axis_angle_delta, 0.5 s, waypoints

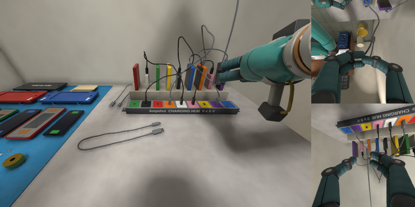R 451 -196 171, 86 -16 -49, 18 98 1, 31, tips 0 -25 145, 12 24 146, -12 24 147. L 502 -215 476, 0 -65 -76, 99 -9 8, 0, tips 0 6 130, 12 -4 131, -12 -3 130. Base. Head 0 33. Camera 197 0 260, 84 0 -54, 0 -100 0

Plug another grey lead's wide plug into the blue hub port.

right position: 0.0 0.0 0.0; gripper: 3.2; thumb: 0.0 0.0 0.0; index: 0.0 0.0 0.0; middle: 0.0 0.0 0.0
left position: 0.6 0.0 -2.7; rotation: 0.54 -0.31 -0.78 0.1; thumb: 0.0 -0.7 -0.5; index: 0.0 0.6 -0.3; middle: 0.0 0.5 -0.3
base: 0.0 0.0 0.0
head: -0.1 0.0
